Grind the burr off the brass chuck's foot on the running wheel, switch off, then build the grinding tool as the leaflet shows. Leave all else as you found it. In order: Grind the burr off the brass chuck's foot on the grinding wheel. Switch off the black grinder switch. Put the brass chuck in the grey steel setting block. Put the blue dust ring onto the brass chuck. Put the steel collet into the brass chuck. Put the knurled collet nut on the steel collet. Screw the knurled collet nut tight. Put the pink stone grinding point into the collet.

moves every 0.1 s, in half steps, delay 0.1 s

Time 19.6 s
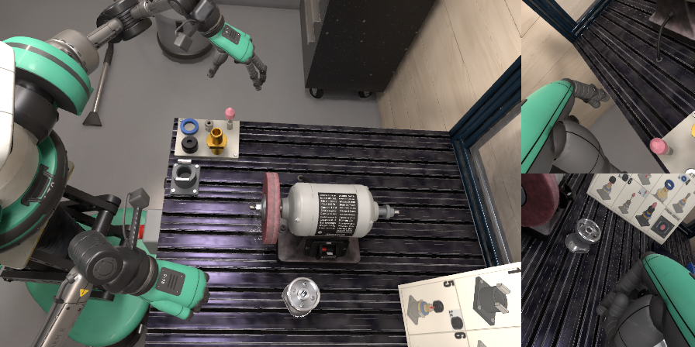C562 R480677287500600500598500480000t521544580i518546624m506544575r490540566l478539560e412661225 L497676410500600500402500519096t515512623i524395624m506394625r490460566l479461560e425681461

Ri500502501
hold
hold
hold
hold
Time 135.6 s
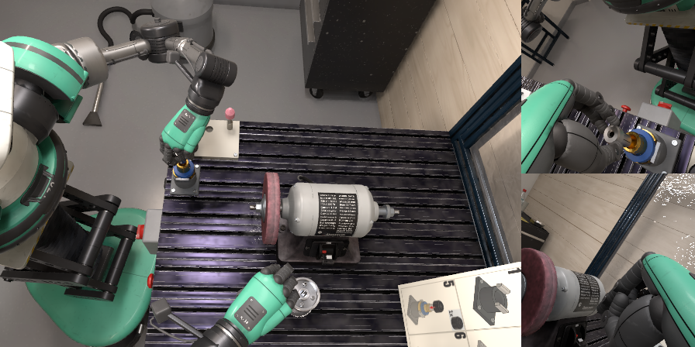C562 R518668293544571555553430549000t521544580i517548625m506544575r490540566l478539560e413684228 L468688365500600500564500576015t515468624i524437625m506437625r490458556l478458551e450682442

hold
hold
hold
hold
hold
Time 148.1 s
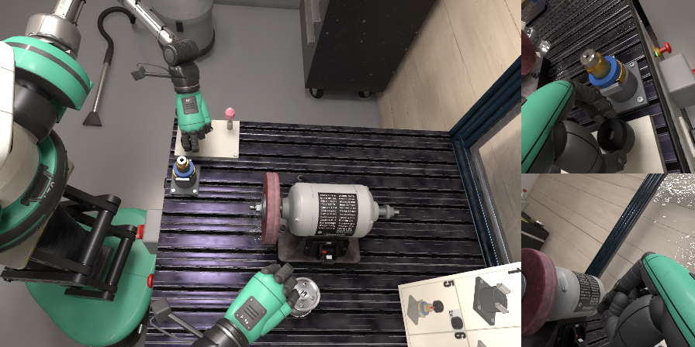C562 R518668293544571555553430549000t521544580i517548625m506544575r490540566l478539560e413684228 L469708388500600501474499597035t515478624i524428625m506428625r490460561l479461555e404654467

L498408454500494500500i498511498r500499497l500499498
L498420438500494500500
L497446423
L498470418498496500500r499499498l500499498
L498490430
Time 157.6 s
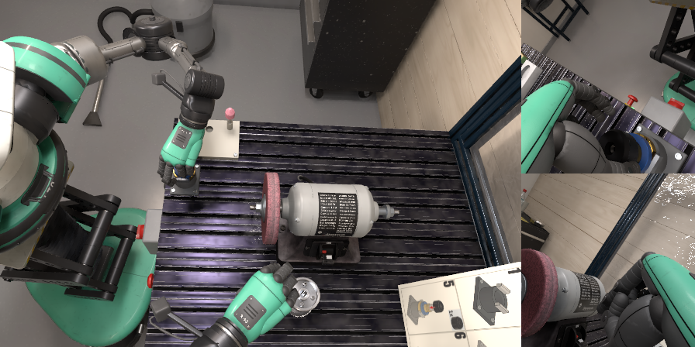C562 R518667294544571554553430549000t521544580i517548625m506544575r490540566l478539560e414684228 L467698360500600501546499589063t524497624i523419626m506418626r490460566l479461559e445684447

L493500457500492500500t491491500
L478498462500492500500t492488500
L465498475498492500500t498486500
L459498493498492500500t504486501
L460500511500492500500t507489501
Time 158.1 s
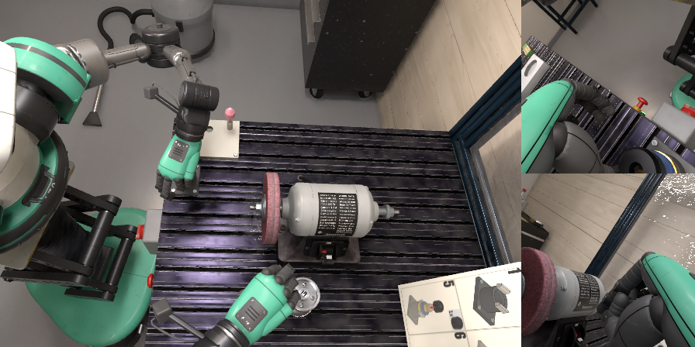C562 R518668293544571555553430549000t521544580i517548625m506544575r490540566l478539560e414684228 L464698352500600500540500592056t505490623i523419626m506418626r490460566l479461559e449686442

L467500525500492500500t512495501
L483500537500490500500t513502501
L500502543500490500500t511509501
L520504539500490500500t508514502
L533504528500490502500t502515501
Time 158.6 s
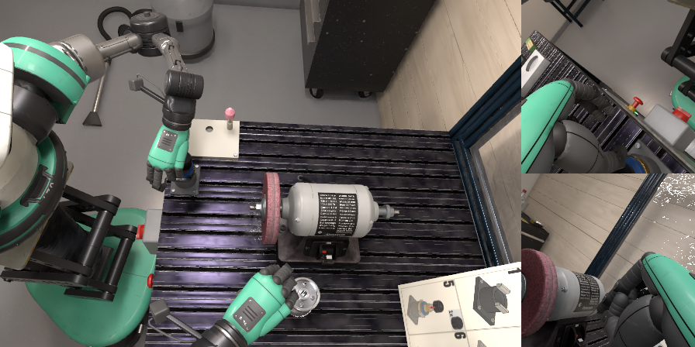C562 R517667293544571555553430549000t521544580i517548625m506544575r490540566l478539560e413684228 L460698359501600501534499594042t521476623i523419626m506418626r490460566l479461559e442683449

L542502512500490502500t497515501
L542502495500492500500t494511500
L536500478500492500500
L524500467500492500500t491500500
L509500459500494500500t491494500
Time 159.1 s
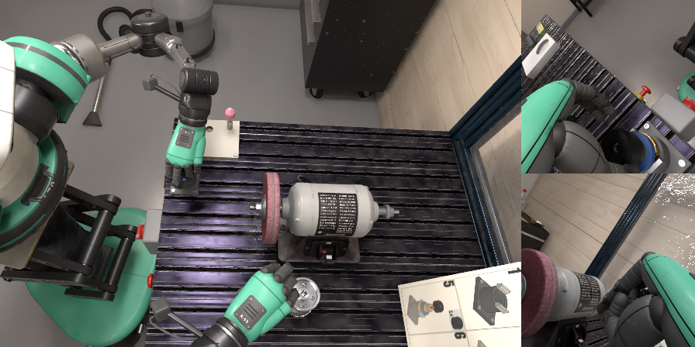C562 R518668294544571554553430549000t521544580i517548625m506544575r490540566l478539560e414684228 L469698359500600501526499597066t522499624i523419626m506418626r490460566l479461559e442684449

L493500457499494498500t491489500
L477498466499492498500t495487500e508496492
L464498479500492500500t501487500
L460498497500490500500t506488500
L460500511500490500500t511491501
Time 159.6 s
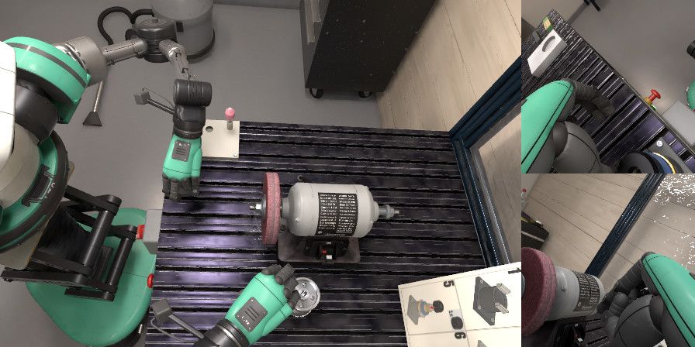C562 R518668293544571555553430549000t521544580i517548625m506544575r490540566l478539560e414684228 L466699352500600501520499598054t503487623i523419626m506418626r490460566l479461559e446684445

L467500527500490500500t514498502
L481500539500490502500t514506502
L502504544500490502500t511513502
L516504539498492500500t506516502
L515504524500496500500t500516501
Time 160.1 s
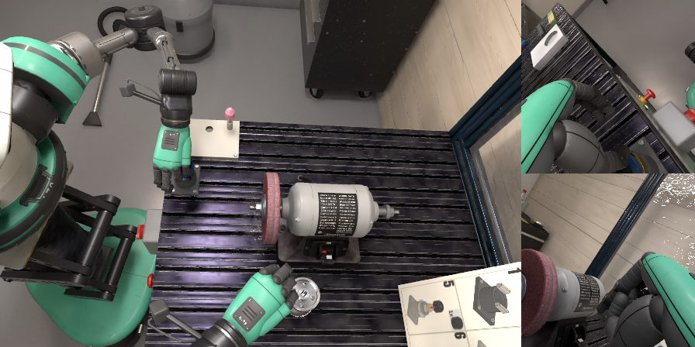C562 R517667293544571555553430549000t521544580i517548625m506544575r490540566l478539560e413684228 L462698358500600501513499599044t523478624i523419626m506418626r490460566l479461559e439681452

Lt495513500
Lt494508500
Lt493504500
Lt494500500
Lt494498500
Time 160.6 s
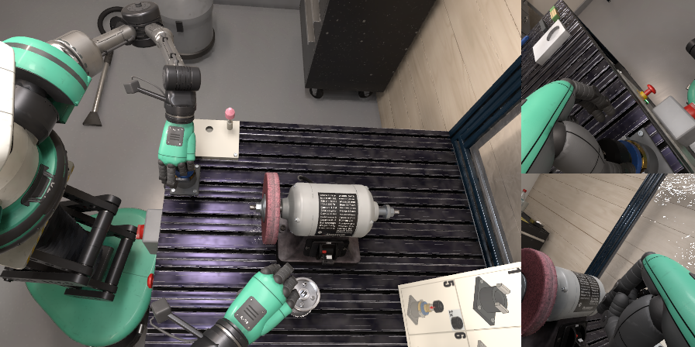C562 R518668293544571555553430549000t521544580i517548625m506544575r490540566l478539560e414684228 L463699360500600501512499599061t518495624i523419626m506418626r490460566l479461559e437680454

L506500501500498500500t495496500
L520500503500496500500t495495500
L534500502500494500500t496493500
L539500491500492500500t495492500
L536500478500492500500t495491499
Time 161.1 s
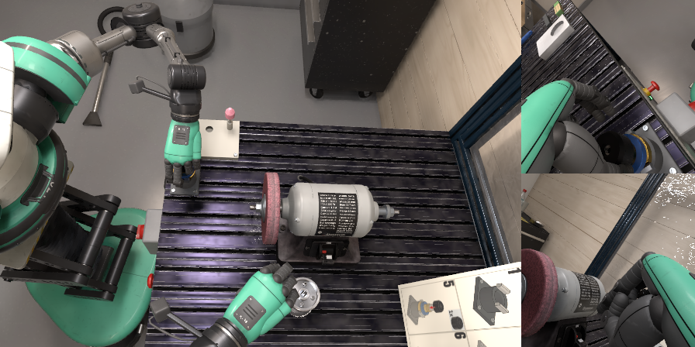C562 R518667294544571554553430549000t521544580i517548625m506544575r490540566l478539560e414684228 L467699361500600501508499600061t516495625i523419626m506418626r490460566l479461559e437681454

L523500464500492500500t496489499
L508500457499492498500t499487499
L491498461499492498500t502490500
L476498470498492500500t504493500
L465498484500492500500t506496501
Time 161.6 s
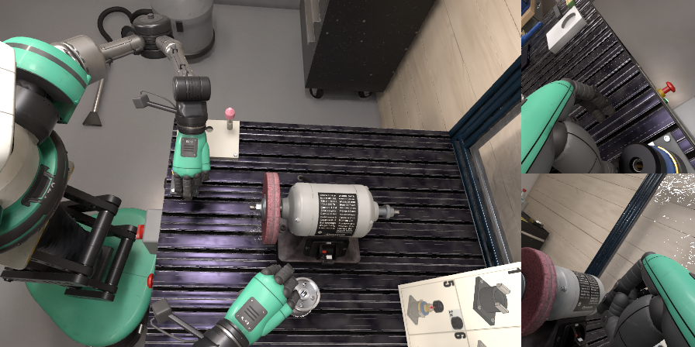C562 R518668293544571555553430549000t521544580i517548625m506544575r490540566l478539560e414684228 L471699353500600500501500600050t509484623i523419626m506418626r490460566l479461559e444684448

L461500499500492500500t507499501
L463500516500492500500t508503501
L472502531500490500500t509508501
L489504540500490500500t509514502
L506504545500490500500t504519502
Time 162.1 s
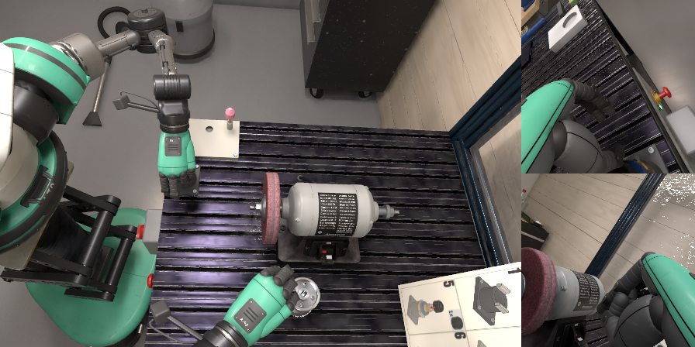C562 R518668293544571555553430548000t521544580i517548625m506544575r490540566l478539560e413684228 L463698354501600501494499600040t518474623i523419626m506418626r490460566l479461559e440682451

L522502538500492500500t500517501
L535502525500492500500t496513500
L541500508500492502500t494507500
L541500493500492500500t493502500e517504488
L532498479500492500500t492497500
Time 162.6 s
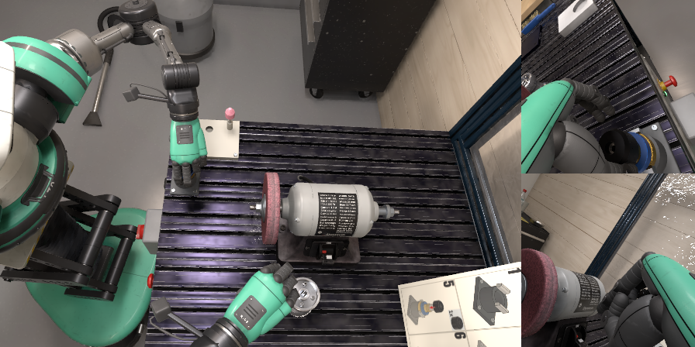C562 R518668294544571555553430549000t521544580i517548625m506544575r490540566l478539560e414684228 L470699361499600500487499599065t521498624i523419626m506418626r490460566l479461559e435679456

L522498468500492498500t492492500
L505500460500492500500t496489500
L491500461498492500500t499485500
L474498469500492500500t503486500
L463498481500492500500t508488500
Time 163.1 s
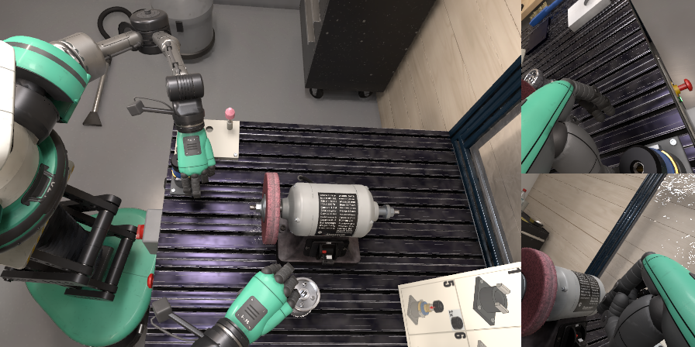C562 R518668293544571554553430549000t521544580i517548625m506544575r490540566l478539560e413684228 L473699353500600500480500598057t507491623i523419626m506418626r490460566l479461559e442682450

L459498499500490498500t509494501
L461500516500492500500t512499501
L474500531t514506502
L490500543t513514502
L499502549500498500500t511521503
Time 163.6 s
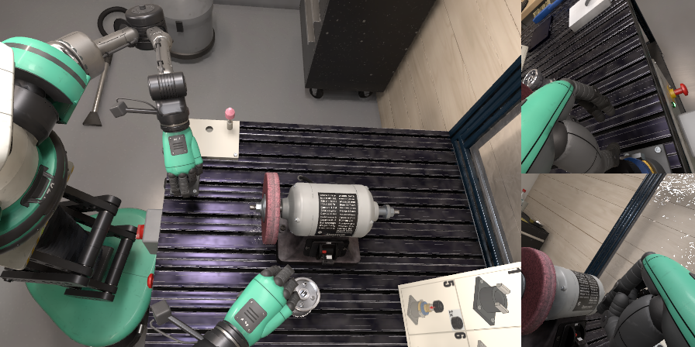C562 R518668292544571555553430548000t521544580i517548625m506544575r490540566l478539560e413684228 L467698354500600501475499597032t513466621i523419626m506418626r490460566l479461559e439680452

L498504553t508531504
L502506556t501538504
L506508555t496546504
L508508545t490553504
Lt488526498
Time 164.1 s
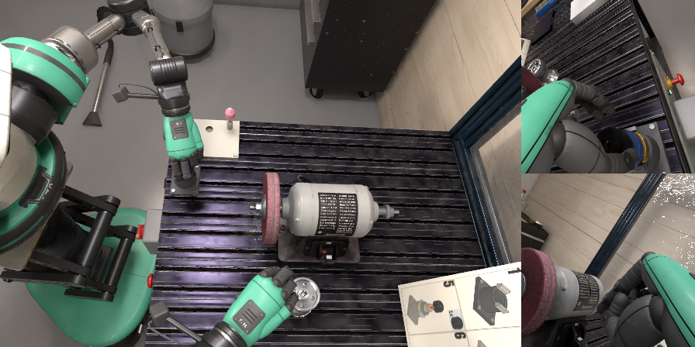C562 R518668293544571555553430549000t521544580i517548625m506544575r490540566l478539560e413684228 L467698365500600501474499597060t525494625i523419626m506418626r490460566l479461559e430675460

Lt493493500
L497498493500500500500t496482502
Lt497482501
hold
Lt499496500
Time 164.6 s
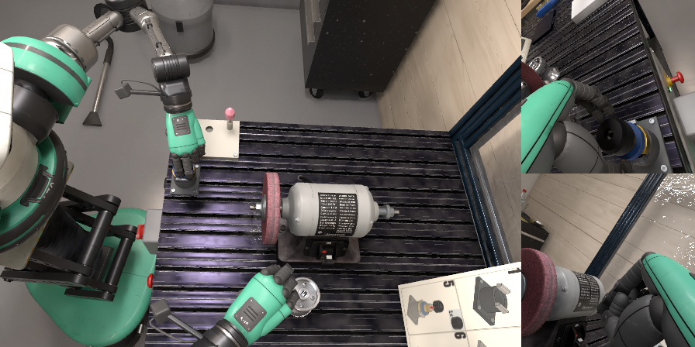C562 R518668293544571555553430549000t521544580i517548625m506544575r490540566l478539560e413684228 L467698365500600500474500597057t516490624i523419626m506418626r490460566l479461559e427673461

Li500505499m500506499
Lt500495500
Li500505500
Lt500495500i500504500m500505500
Lt500496500i500504500m500504500
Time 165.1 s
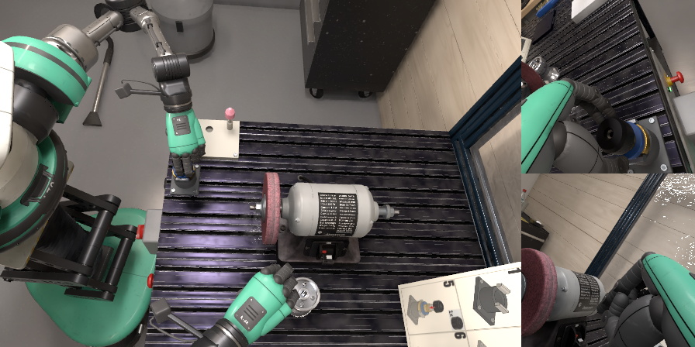C562 R518668293544571555553430549000t521544580i517548625m506544575r490540566l478539560e413684228 L467698365500600500474500597046t515485624i523424625m506424625r490460566l479461559e427673461

Lt500496500i500505500m500504500
Lt500496500i501500500m500501500
Lt500496500i500499500m500499500
Li500503500m500502500
Lt501482496i499511498m500510497r500500498l500500499
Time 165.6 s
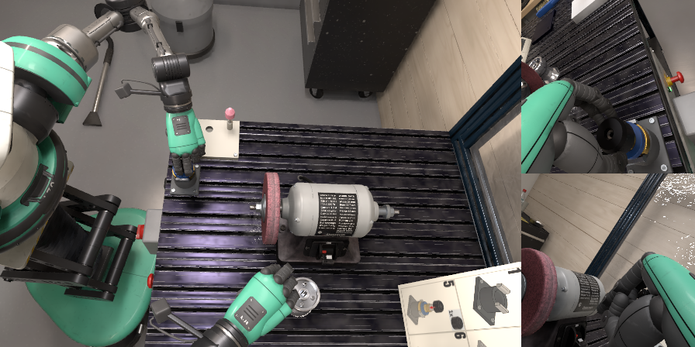C562 R518668293544571555553430549000t521544580i517548625m506544575r490540566l478539560e413684228 L467698365500600500474500597039t515480624i524425625m506426625r490460566l479461559e427673461

Lt503469490i498519496m500517494r500500497l500500497
Lt504463486i498520494m500519493l501500497
L500500500500506500500t504463486i497522494m500520493r500500497
L500500500500518500500t504463486r500500497l501499498
L500500500500530500500m499520493l501500498
L500500500500536500500r500500497l500500498
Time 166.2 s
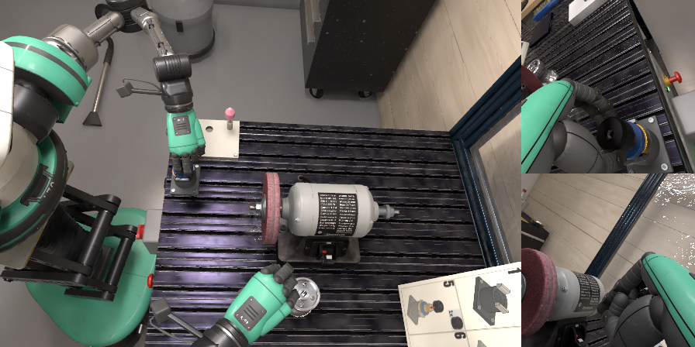C562 R518668293544571555553430549000t521544580i517548625m506544575r490540566l478539560e413684228 L467698365500600500479500598034t516478624i524428625m507429625r490460562l479461556e428674461

L500500500500536500500m499519493r500500497l500500498
L498500501500536500500
L498500501500536500500t497463485m501517493r500499497l500499498
L496500501500536502500
L496500501500532502500
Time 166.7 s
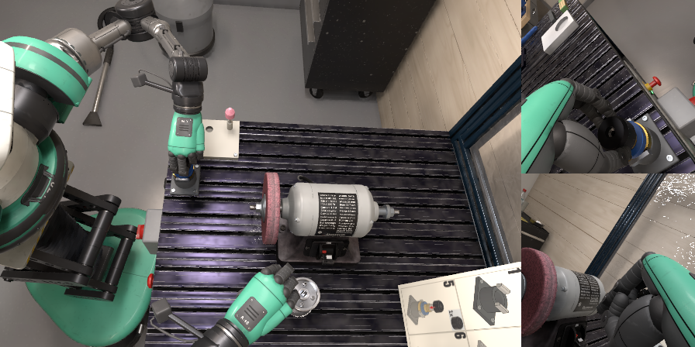C562 R518668293544571555553430549000t521544580i517548625m506544575r490540566l478539560e413684228 L468698365501600500509500600033t522477624i523427626m504431625r490460558l479460553e433679457

L496500501502524500500t493463485r499499499l500499499
L496500501502518500500t491464485
L495500503502516500500
L495500503500514500500t490464485r500498499
L495500503500514500500
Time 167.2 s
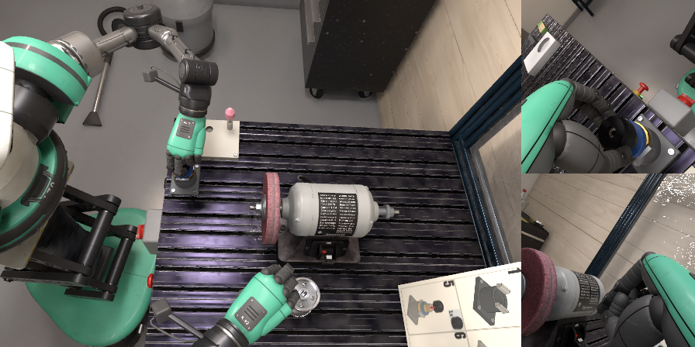C562 R518668293544571555553430549000t521544580i517548625m506544575r490540566l478539560e413684228 L468698365500600500527500596033t523477624i523427626m505431625r490458557l478459551e438681453

L493500503500516500500t488464485
L498498502500496500500
Lt487464485i499523493
hold
hold
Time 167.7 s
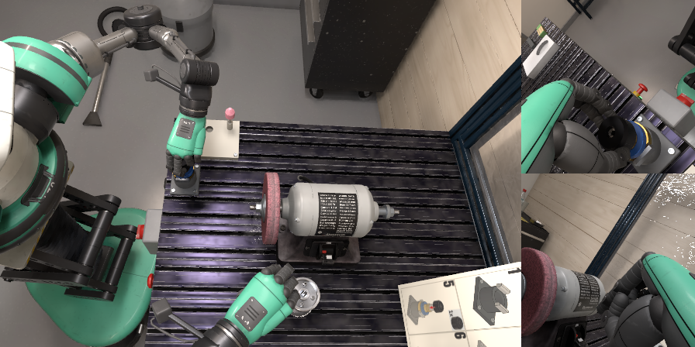C562 R518668293544571555553430549000t521544580i517548625m506544575r490540566l478539560e414684228 L468698365501600500527500596034t520477624i523427626m505430625r490457556l478459551e437681454

hold
Lt495481495i499511498m501509497
Lt500499500i499500500m500500501
Lt500501500i500499500m500499500
Lt499501500i500499500m500498500
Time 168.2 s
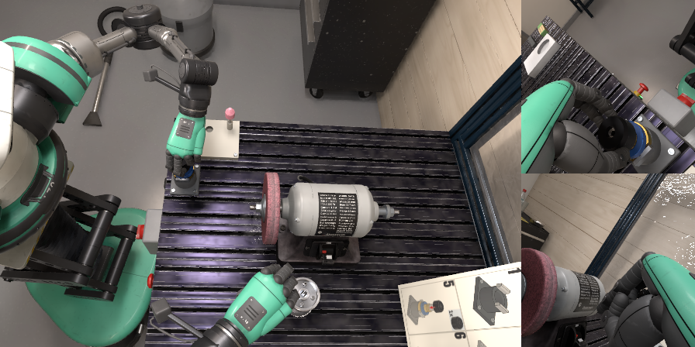C562 R518668293544571555553430549000t521544580i517548625m506544575r490540566l478539560e413684228 L468698365501600500527500596035t521478624i524426626m505430625r490457556l478459551e437681453

Lt499501500i500498500m500498499
Lt499502500i500498500m500498500
Lt497509500i500492500m501492500r500502503l500501502
Lt496509500m501489500r500503504l500502505
Lt496507500i500496500m501492500r500502506l500501504
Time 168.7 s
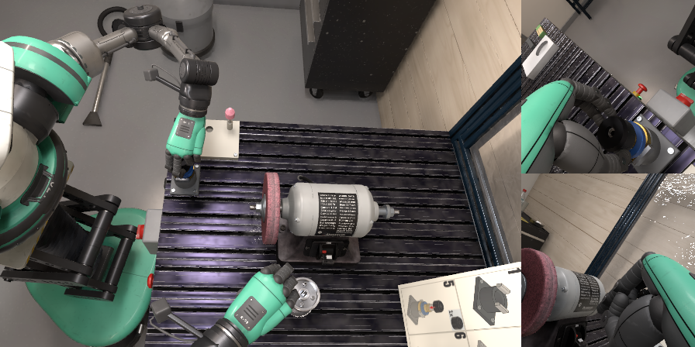C562 R518668293544571555553430549000t521544580i517548625m506544575r490540566l478539560e413684228 L468698365501600500529500596043t520482624i524422626m505425625r490457556l478459551e438682453

Lt497502500m501498500
Li500502500r500500502l501501503
Lr500500502
L500484500r500500502l501501503
L500458500r500500502
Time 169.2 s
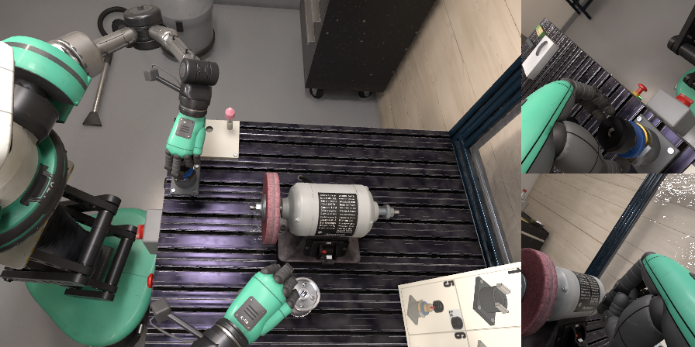C562 R518668293544571555553430549000t521544580i517548625m506544575r490540566l478539560e413684228 L468698365501600500529500596054t515488624i524419626m507419625r490460563l479461558e438682453

L514442518500496500500r500500502
L534448549500490500500r500500502l500500501
L554464578502482500500
L563478592502480500500
L566488597502478500500
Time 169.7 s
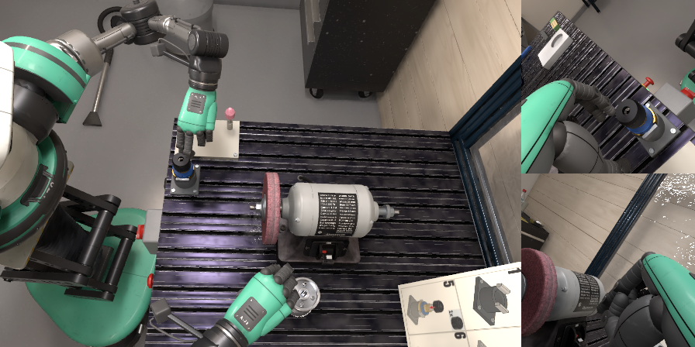C562 R518668293544571555553430549000t521544580i517548625m506544575r490540566l478539560e413684228 L475687376501600500520500598054t515488624i524419626m507419625r490460566l479461559e437678454

L568492598502478500500
L566500595502480500500
L561514590502484500500
L550530575502488500500e483492511
L535536551
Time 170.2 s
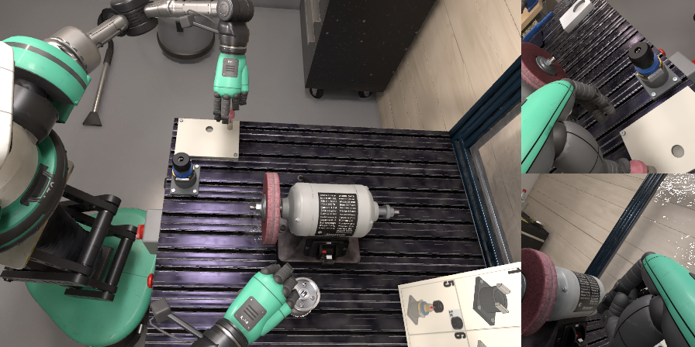C562 R518668293544571555553430549000t521544580i517548625m506544575r490540566l478539560e413684228 L492687399500600500504500600054t515488624i524419626m507419625r490460566l479461559e431675459

L518528529
L506514510
L502504502
hold
hold
L496522499t500495500i500505500m500505500
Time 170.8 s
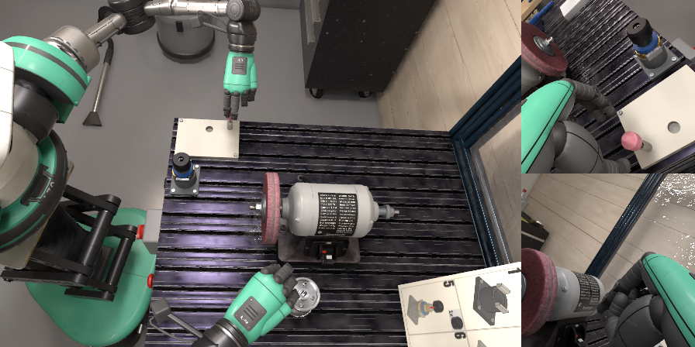C562 R518668293544571555553430549000t521544580i517548625m506544575r490540566l478539560e413684228 L495692405500600501502499600054t515488624i524419626m507419625r490460566l479461559e430674460

L494544501
L493556503t500495500i500506500m500505500
L498548501t500496500i500504500m500505500
L498530500t500496500m500503500
L500510500t500492499i499506499m500504499r500500499l500500499
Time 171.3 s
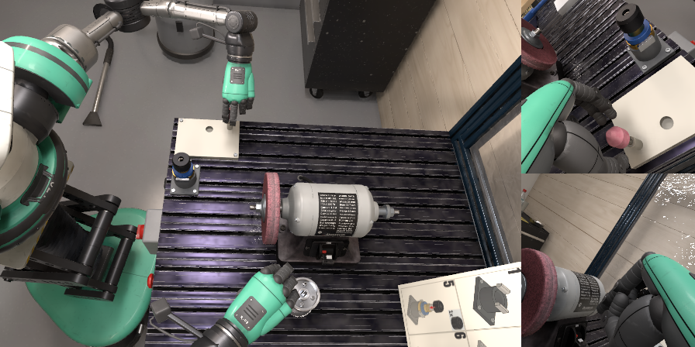C562 R518668293544571555553430549000t521544580i517548625m506544575r490540566l478539560e413684228 L495701405500600501502499600043t516483624i524425626m507424625r490460566l479461560e426674461

Lt499499500i500501500m500501500r500500501l501500500
L500498500t499500500
Lr500500501l500500501
Lt500496500i500507500m500505500
Lt500490500i500513500m500511500
Lt500488500m500512500
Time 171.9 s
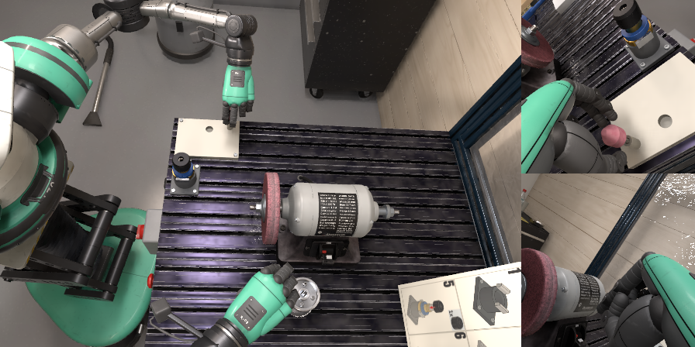C562 R518668293544571555553430549000t521544580i517548625m506544575r490540566l478539560e413684228 L495703405500600501502499600036t515479624i524428626m506428625r490460566l479461560e426674462

Lt500490500m500506500
Lt500501500m500501500
Lt501492497i499508497m500504498r500500498l501499499
Lt502482494i498513496m499509496r500500497l501500497
Lt503474491i497514495m499511495
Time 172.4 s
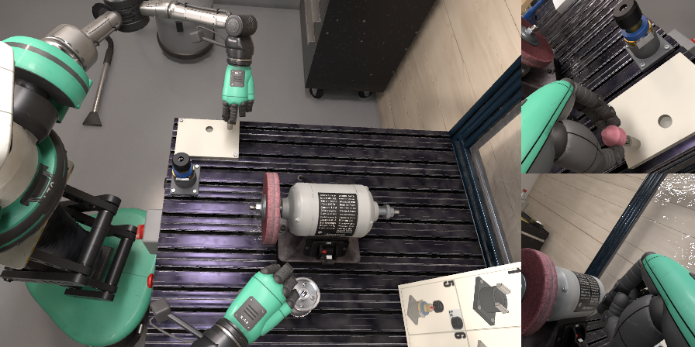C562 R518668293544571555553430549000t521544580i517548625m506544575r490540566l478539560e413684228 L495703405500600501502499600020t514473625i524438626m507438625r490460566l478461560e426674462

L500486500r500500497l501500497
L500460500t503482494i498512496m500507497r500500497l501500497
L499432496t503483495
L494410488r500500497l500500498
L481410469r500500497l500500498
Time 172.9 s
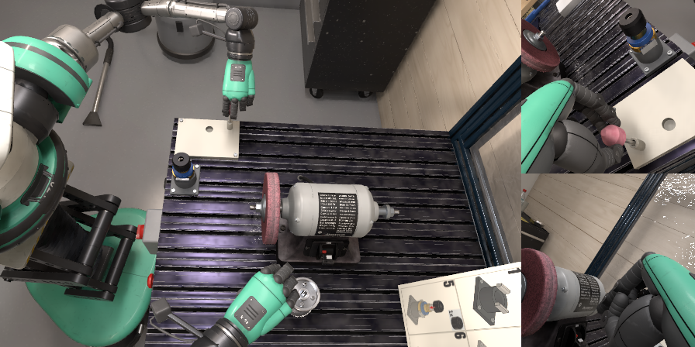C562 R518668293544571555553430549000t521544580i517548625m506544575r490540566l478539560e413684228 L495696405500600501502499600016t514471624i525439626m506440625r490460561l479461555e428674461

L462428444
L448448424i497512496r500499497l500499498
L442460415e514494493
L440464412498500500500t504482495m500506498
L439468410t504479493i497514495m500507497r499499499l500499499
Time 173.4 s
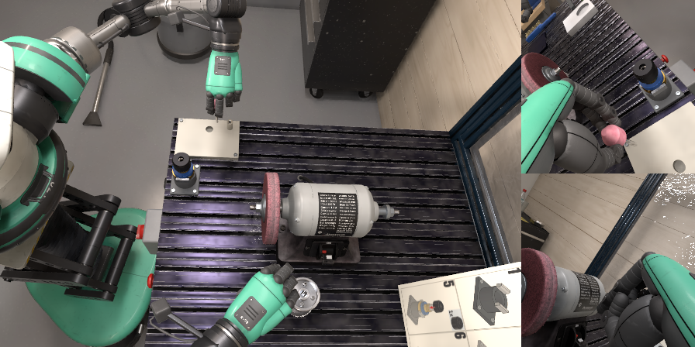C562 R518668293544571555553430549000t521544580i517548625m506544575r490540566l478539560e413684228 L485679391500600501502499600016t514471624i525439626m506440625r491459557l479460552e433674458

L440476412t504477492i497515495m499509497
L442488415t504475491i496516494m499510496r499499499l500499499
L451500427r500499499l500499499
L464506444t504477492i497515494m500508496
L477506468t504475491i497517494m500509496r500499499
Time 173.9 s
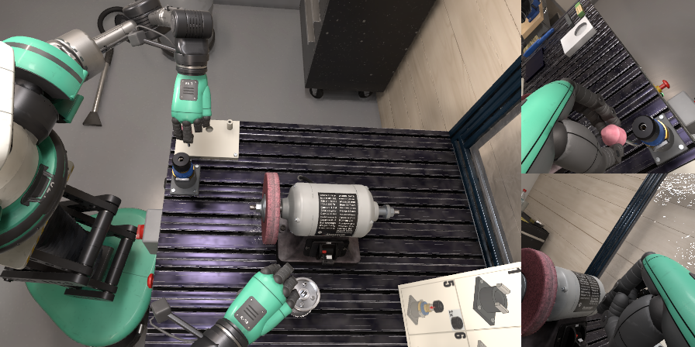C562 R518668293544571555553430549000t521544580i517548625m506544575r490540566l478539560e414684228 L470675370500600501502499600016t515470624i524439626m506440625r490458556l478459551e441674452

L489504487t503482494i498513495m500506497
Lt503482495i497513496m500505498
hold
hold
L500500500498500501500t503479493i498515495m500507497
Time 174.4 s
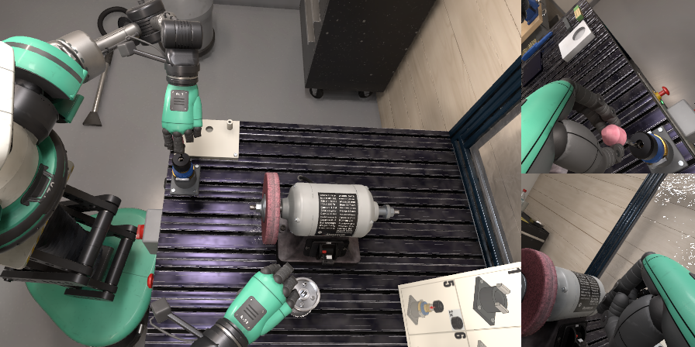C562 R518668293544571555553430549000t521544580i517548625m506544575r490540566l478539560e413684228 L467676365500600501502499600016t515471624i524438626m506440625r490457556l478458551e442675451

L498502500496500501500
L498506500496500499500t503478492i497515494
L498508500
L500510500
L500510500
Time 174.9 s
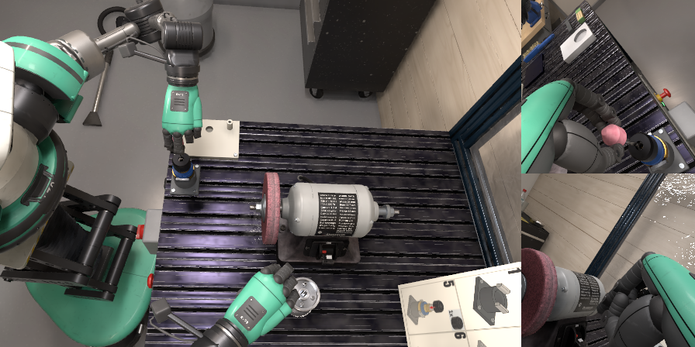C562 R518668293544571555553430549000t521544580i517548625m506544575r490540566l478539560e413684228 L467677365500600498502502600016t515470624i524439626m506440625r490457556l478458551e441676452

L500512500
L498512500
L500512500
L500510500
L500510500
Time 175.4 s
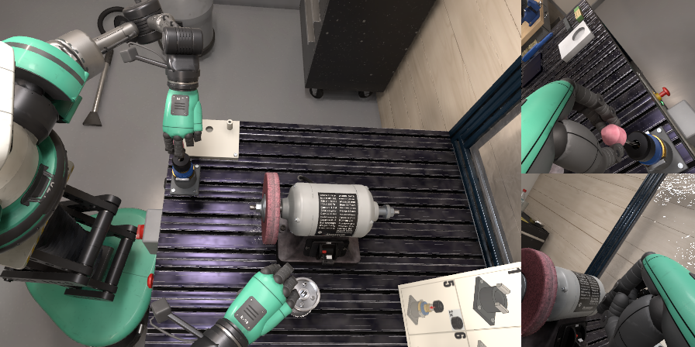C562 R518668293544571555553430549000t521544580i517548625m506544575r490540566l478539560e413684228 L467680365500600498502502600016t515470624i524438626m506440625r490457556l478458551e439676453

L498512500
L498512500
L498512500
L500512500
L500512502t502479493i497516494
